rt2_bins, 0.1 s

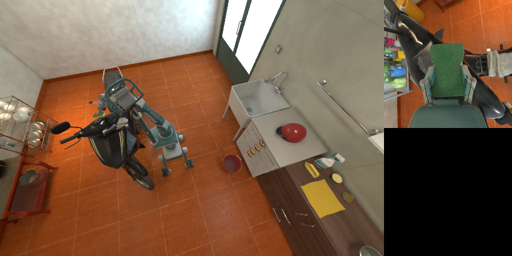R 254 580 357, -26 64 -72, 91 -7 -40, 46. Base. Camera -767 -68 1493, 45 -15 -88, -31 -95 0

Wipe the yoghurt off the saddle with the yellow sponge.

0 128 128 128 128 128 128 92 128 128 128
